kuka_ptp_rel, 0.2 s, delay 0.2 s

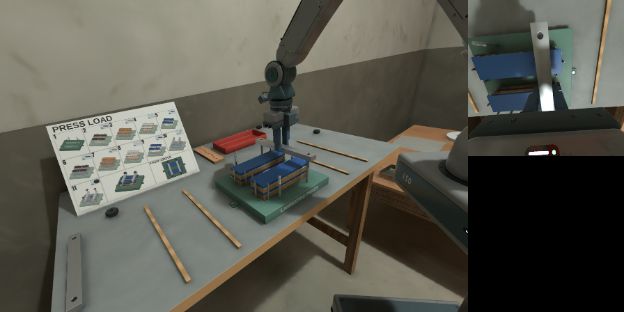R joints 16 31 -17 113 14 38 5, 462 -225 126, -1 0 -100, -72 -69 0, 26. Torso joints 585. Base. Camera 507 437 404, 16 -90 -42, -99 -13 -10

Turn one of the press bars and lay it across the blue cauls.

PTP_REL {A1 0.20, A2 0.50, A3 0.21, A4 0.09, A5 0.23, A6 -0.59, A7 -0.21}
GRIP(15.2)
